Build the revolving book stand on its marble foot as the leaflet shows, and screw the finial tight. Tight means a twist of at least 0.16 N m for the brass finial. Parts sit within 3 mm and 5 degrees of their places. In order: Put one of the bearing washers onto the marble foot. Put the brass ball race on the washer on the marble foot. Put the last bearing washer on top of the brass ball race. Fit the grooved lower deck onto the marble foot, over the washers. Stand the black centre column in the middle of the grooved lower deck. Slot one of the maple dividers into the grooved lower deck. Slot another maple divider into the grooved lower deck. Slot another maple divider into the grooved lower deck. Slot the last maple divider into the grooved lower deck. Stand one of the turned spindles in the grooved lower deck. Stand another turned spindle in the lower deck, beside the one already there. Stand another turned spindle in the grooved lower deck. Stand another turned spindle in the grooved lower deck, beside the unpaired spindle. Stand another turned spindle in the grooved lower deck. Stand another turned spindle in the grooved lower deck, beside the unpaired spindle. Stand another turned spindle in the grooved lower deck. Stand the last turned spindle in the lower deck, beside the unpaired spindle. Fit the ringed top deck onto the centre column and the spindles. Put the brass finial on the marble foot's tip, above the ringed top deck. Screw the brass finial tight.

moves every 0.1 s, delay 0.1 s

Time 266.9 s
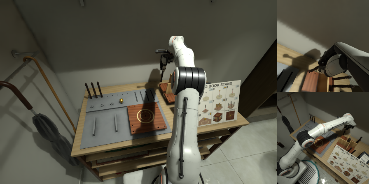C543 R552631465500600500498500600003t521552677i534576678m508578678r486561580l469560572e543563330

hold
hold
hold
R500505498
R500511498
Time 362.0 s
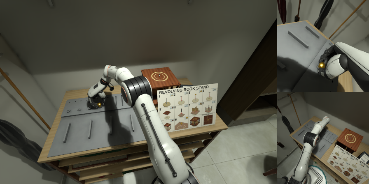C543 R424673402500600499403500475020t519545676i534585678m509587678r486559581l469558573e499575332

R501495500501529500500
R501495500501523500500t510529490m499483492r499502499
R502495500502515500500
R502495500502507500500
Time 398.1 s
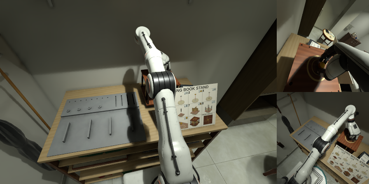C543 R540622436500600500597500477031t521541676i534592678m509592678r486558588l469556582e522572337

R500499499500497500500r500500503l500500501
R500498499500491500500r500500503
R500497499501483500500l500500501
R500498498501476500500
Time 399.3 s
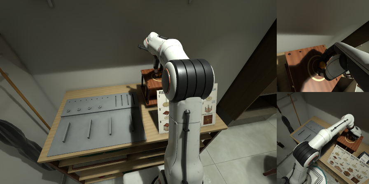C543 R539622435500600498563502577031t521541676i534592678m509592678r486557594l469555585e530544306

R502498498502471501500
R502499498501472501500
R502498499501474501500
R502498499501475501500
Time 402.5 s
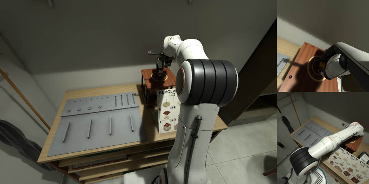C543 R540622435499600500510501599021t521546676i534588678m508588678r486559580l469559573e536541300

R499498498500528499500
R499498499500529498500
R499498499499532498500
R499498499499539499500
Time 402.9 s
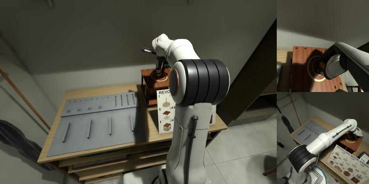C543 R540622435499600500550500587021t521546676i534588678m508588678r486560579l469560572e532542302

R499498499499542499500
R499498500499541499500
R499498500499539499500
R499498499499537499500
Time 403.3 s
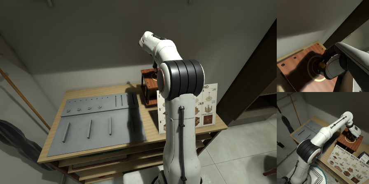C543 R540622435499600501590501543021t521546676i534588678m508588678r486560580l469560572e527549314

R500498499499534499500
R500498499499530499500t501509498i499493498m500494498
R500498499499524500500t500503499i500498499m500498499
R500498499499517500500t500499500i500501500m500501500
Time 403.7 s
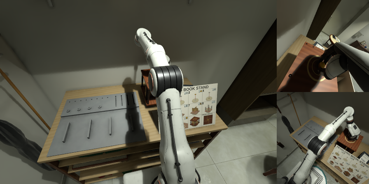C543 R540622435500600501600500492021t521545676i534587678m508588678r486560579l469560572e523563330

R500499499499508500500i500502500m500501500
Rt500499500i499502500m500502500
Rt500498500i500502500m500502500
Rt500497500i500502500m500503500
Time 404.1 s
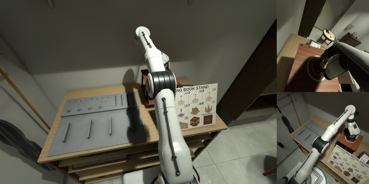C543 R539622436500600501597500477025t521544676i534590678m508590678r486560580l469560572e522571337

Rt500498500i500502500m500502500
Ri500502500r500499502l500499502
Rr500496504l500500504
R500499499500501500500r500498508l501498505
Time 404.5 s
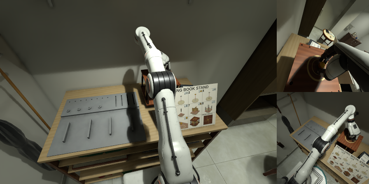C543 R539622436500600500597500477030t521542676i534593678m508593678r486560580l468559573e522572337

Rt501499501r500499506l502497508
Rr500500504l501498505
Rr500500503
R501499498500499500500i500499500r500500503l500500503
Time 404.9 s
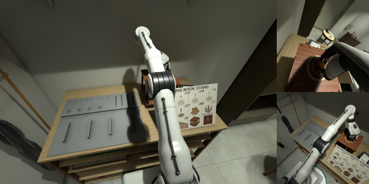C543 R539622436500600500597500477031t521541677i534593678m508593678r486557588l470556581e522573337

R501499498500493500500r500500503l501499503
R500499499500487500500r500500503
R500498499500479500500m501500500r500500503l501499501
R500498499500473501500
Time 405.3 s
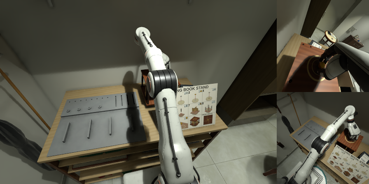C543 R539622436500600500599500486031t522541677i534592678m508593678r486557592l470556584e522568334

R500497498501468501500
R500497498502465500500
R500498497502462501500
R500498498501460501500
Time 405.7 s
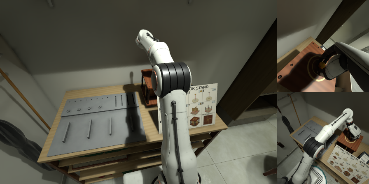C543 R540622436500600499594500533031t522541677i534592678m509593678r486557594l470555584e525552319

R501498498502457501500
R501497498502459501500
R502497497502466501500
R501498498502470501500
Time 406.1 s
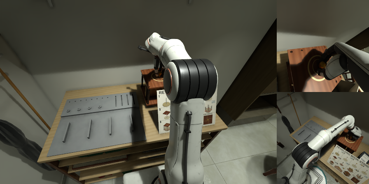C543 R539622435500600498557501582031t522541677i534592678m509593678r486557594l470555584e531543305

R502498499501471501500
R502498499501473501500
R502498499501474502500m499500499
R502498498501475502500
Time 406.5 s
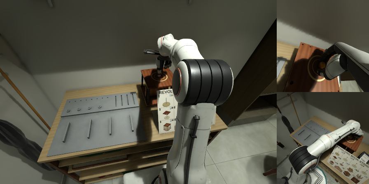C543 R540622435501600498516501599031t522541677i534592678m509593678r486557594l470555584e535541301

R503498499501475501500
R502499499501474501500
R502499500501473502500
R502499499500472502500
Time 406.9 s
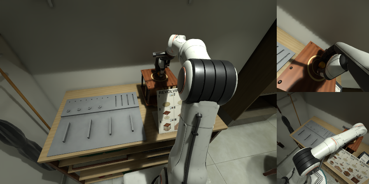C543 R540622435501600499477501597031t522541677i534592678m508593677r486557594l470555584e538543303

R502499499500471501500
R501499500500468501500
R501499500499464502500
R502500500499462501500t500506500i500493500m501496501
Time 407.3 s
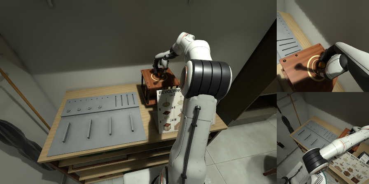C543 R540622435501600501437500578031t522541677i534592678m508593677r486557594l470555584e543548312

R501500499499463501500
R501500499498469501500t500506499i500497499m500495500
R501500499498477501500t500502499i499496499m500499499
R501500499498488501500t500508498i499493498m500496498r500500498l500500499
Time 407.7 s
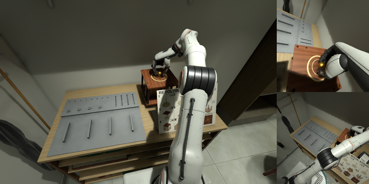C543 R540622436501600501406500534024t522545677i535589679m509590679r486557594l470555584e549562328

R500499498499501501500t500513497i498490498m500494498r500500496l501500496
R500499498499514500500t500516495i498489497m499493497r500500496
R500499498499525500500i498490497r500500496l501501496
R500499498500533500500r500500496l501501496
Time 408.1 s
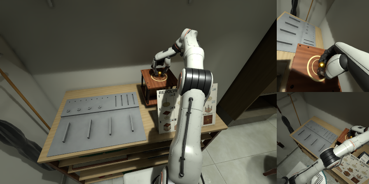C543 R540622435500600500406500533021t520546677i534587679m509589678r486557590l470555581e549564329

R500498498501537500500t503515496r500500496
R500498498502538499500r500501496l500501497
R500498498502536499500t504515496r500501496l500501497
R500498498502531499500
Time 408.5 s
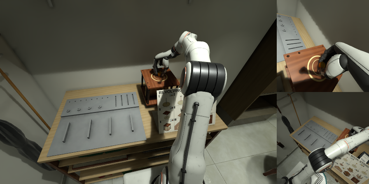C543 R540622435499600498436501577021t520546676i534587679m508589677r486557585l470557577e544549314

R500498498502528499500r499501497l500501497
R500498498501528498500
R499498498501527498500r499502498l500501498
R499498499501526499500
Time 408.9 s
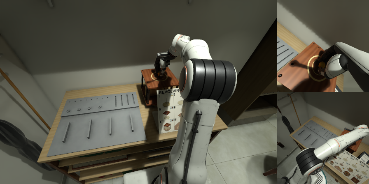C543 R540622435499600499476501597021t520546676i534587679m508589677r486558581l470558573e539543304

R499498499500525499500
R499498499500525499500i498490497r500502499l500501500
R499498499500526499500
R499498499500528499500
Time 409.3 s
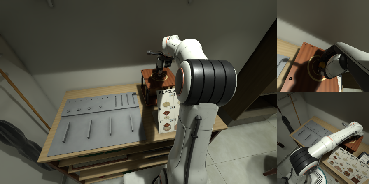C543 R540622435498600499515501599021t520546676i534587679m508589677r486560580l469559572e535541300

R499498499500529498500
R499498499500530498500
R499498500500535498500
R499498500499541499500
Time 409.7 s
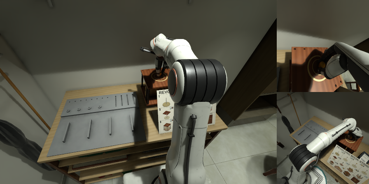C543 R540622435499600500555501583021t520546676i534587679m508589677r486561580l469560572e532542303

R499498500499542499500
R499498500499540499500
R499498500499539499500t504515496
R500498500499535499500
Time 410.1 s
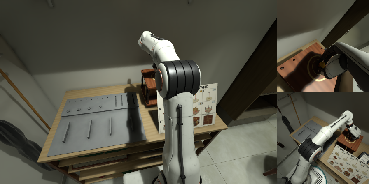C543 R540622435499600501593501536021t521546676i534587679m508589677r486561580l469560572e526550316

R500498500499532499500
R500498499499527499500t502508498i499495498m500497499
R500498499499520500500t499500500i500501500m500501500
R500498499499513500500t500499500m500501500
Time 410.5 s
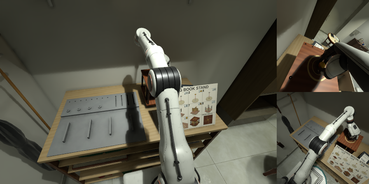C543 R539622436500600501599500488021t521546676i535588679m508589677r486561580l469560572e522565332

Rt500498500i500501500m500501500
Rt500498500i500502500m500502500
Rt500497500i500503500m500503500
Ri500503500
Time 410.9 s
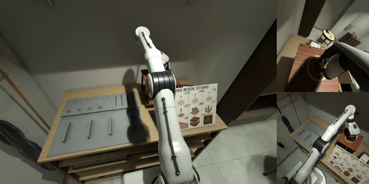C543 R539622436500600501597500477026t520544677i535590679m508591678r486561580l469560572e522572337

Rt501498500i500503500m500501500r500499502l500499502
Ri499502500m500499500r500496505l501497504
Rt501499500i499500499r500496506l502496506
Rm501500500r500498508l501498507
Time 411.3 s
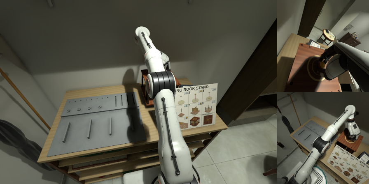C543 R539622436500600500597500477031t521541677i535594679m508593678r486559582l469558575e522572337

Rr500500506
Rr500501505l500500502
Rr500500503l500500503
R501499499500499500500r500500503
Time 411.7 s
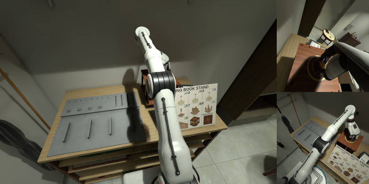C543 R539622436500600500597500477031t521541677i534593678m509593678r486557591l469556581e522572337

R501499499500494500500
R501499498500487500500l501500501
R500498498500479501500
R500498498501473501500
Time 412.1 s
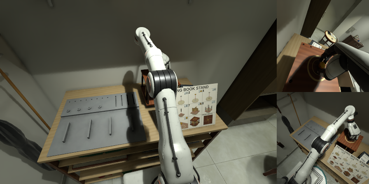C543 R540622436500600499599500487031t521541677i534593678m509593678r486557594l469556584e522567333

R500498498501468500500
R500498498501464500500
R500498498502462501500
R501498498502460501500
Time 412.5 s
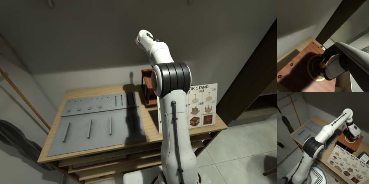C543 R540622436500600498594500533031t521541677i534593678m509593678r486557594l470556584e525552319

R501497497502458501500
R501498498502460501500
R501498498502466501500
R501498498501470501500
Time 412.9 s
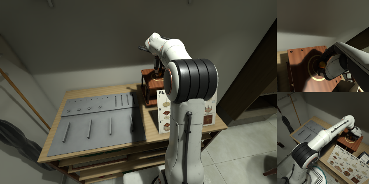C543 R539622435500600498557501582031t521541677i534593678m509593678r486557594l470556584e531543304

R502498498501471501500
R503498499502474501500
R503498499502475501500
R502498499501475502500
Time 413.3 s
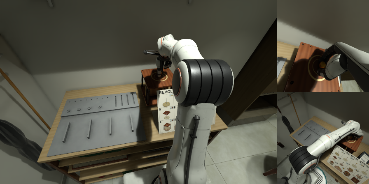C543 R540623435501600499517501599031t521541677i534593678m509593678r486557594l470556584e535541301

R502498499500475502500
R502499499500474501500
R502499499501473501500
R502499499501472502500
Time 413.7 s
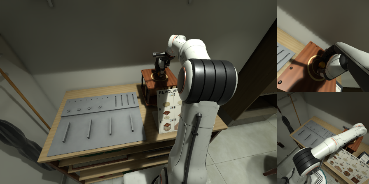C543 R540622435501600499478501598031t521541677i534593678m509593678r486557594l470556584e538543303

R502498500500471502500
R501499500499468501500
R501500499499464501500
R502500499499463501500t500505500i500496500m500495500
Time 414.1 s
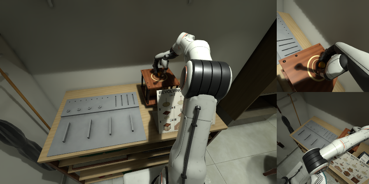C543 R540622435501600500438501578031t521541677i534593678m509593678r486557594l470556584e543548312

R501500500499464501500
R501500500499467501500t500505500i500496500m500495500
R501500499498475501500t500501500i500501500m500501500
R501500498498487501500t500504499i499498500m500498499r500500499
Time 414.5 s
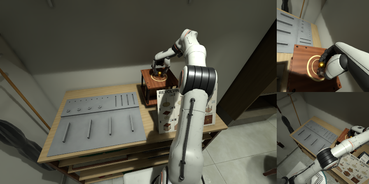C543 R540622436501600501406500535024t521544677i534590678m509589678r486557594l470556584e549562328

R500500498498500501500t501509497i499494498m500495498r500500496l500501497
R500500498499513501500t501514496i499491498m499492497l501500496
R500499498500524500500r500500496l501501496
R500499497500532500500r500500496l501501496
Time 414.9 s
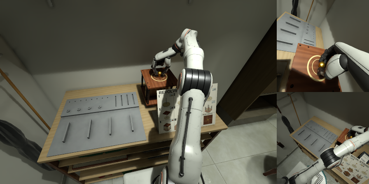C543 R540622436500600500405500533022t521546676i534589678m509589678r486557591l470556581e549564330

R499499497501536500500r500500496
R499498498501538499500r500501496l500501497
R499498498501537499500r500501496l500501497
R499498498502533499500
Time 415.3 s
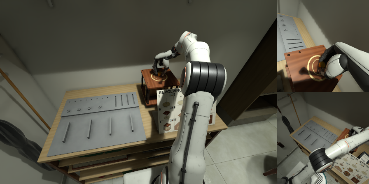C543 R540622435499600498434501575021t520547676i534589678m508589678r486557586l470557577e544550315

R499498498502529499500r499501496l500501497
R499498498502527499500
R499498498501527499500
R499498498501526499500r500502498l500501499
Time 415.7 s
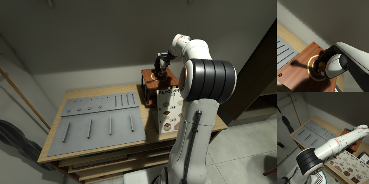C543 R540622435499600499475501597021t520547676i534589678m508589678r486559581l469559573e539543304

R499498499501525499500
R499498499500525498500
R498498499500526498500
R498498499500527499500
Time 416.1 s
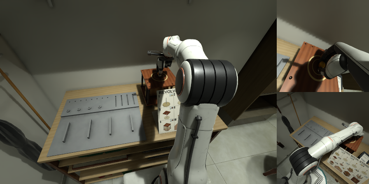C543 R540622435499600499513501599021t521547676i534589678m508589678r486560580l469560572e535541300

R499498499500528499500
R499498500500529499500
R499498500500534499500
R499498500500540498500
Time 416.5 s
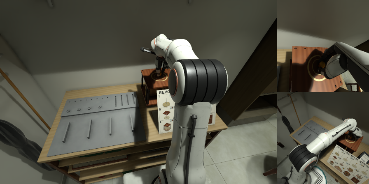C543 R540623435498600500553501585021t521547676i534589678m508589678r486560580l469560572e532542302

R499498500499542498500
R499498500499541499500
R500498500499540499500
R500498500499536499500
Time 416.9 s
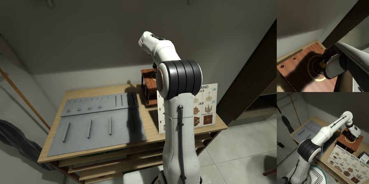C543 R540622435499600501592501539021t521547676i534589678m508589678r486560580l469560572e526550315

R500498500499532499500
R501498500499528499500t502508498i499495499m500496499
R501498500499522500500t500501500i500499500m500499500
R501499499499514500500t500499500i500501500m500501500
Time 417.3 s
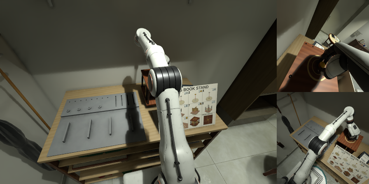C543 R539622436500600501599500490021t521546676i534589678m508589678r486560580l469560572e523565331

R501499499499506500500t500499500i500502500m500501500
Rt501499500i500503500m500502500
Rt501498500i500503500m500503500
R500499498500500500500t501497500
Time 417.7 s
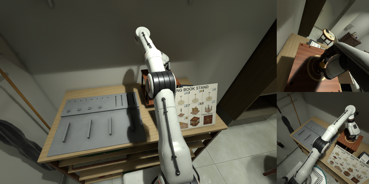C543 R539622436500600500597500477026t520544677i534591678m508591678r486560580l469560572e522572337

Rt500498500m500500499
R500499499t500498500r500497504l500500503
Rm501500500r500497509l501497507
Ri499499500l502495506
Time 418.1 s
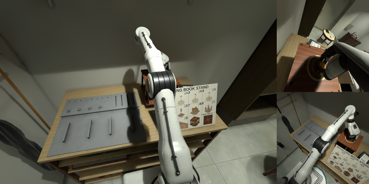C543 R539622436500600500597500477030t521541677i534593678m508592677r486559581l469560573e522572337

Rr500500504l501497506
Rr500500503l500500504
Rr500500503l500501504
Rr500500503l500500503
